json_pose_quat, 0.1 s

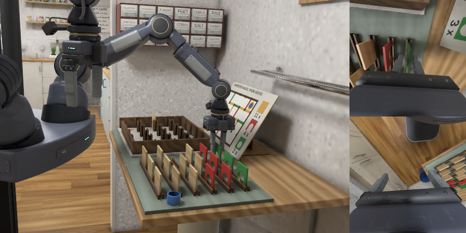R 321 -230 1124, 0 0 -100, 0 100 0, 110. L 574 342 855, 0 0 -100, 88 47 0, 27. Base. Camera 676 -943 1265, -20 95 -22, 98 22 4
{"right": {"position": [0.321, -0.230, 1.124], "rotation": [0.001, 0.000, -1.000, 0.000], "gripper": 0.110}, "left": {"position": [0.574, 0.342, 0.855], "rotation": [0.001, -0.513, -0.859, 0.002], "gripper": 0.027}, "base": [0.000, 0.000, 0.000]}

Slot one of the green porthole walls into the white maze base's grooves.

{"left": {"rotation": [0.000, -0.513, -0.858, 0.001]}}
